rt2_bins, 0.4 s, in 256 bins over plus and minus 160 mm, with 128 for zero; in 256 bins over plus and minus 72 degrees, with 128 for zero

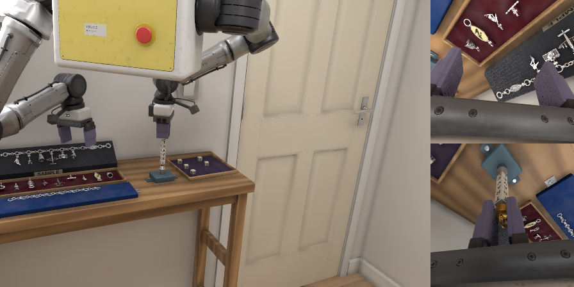R 298 10 161, 0 0 -100, -99 -16 0, 15. L 202 258 133, 2 -11 -99, 28 96 -10, 94. Base. Camera -922 -379 567, 93 16 -32, 20 -98 8

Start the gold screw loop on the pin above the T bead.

0 128 128 124 128 128 128 231 128 128 128 128 128 128 0 128 128 128
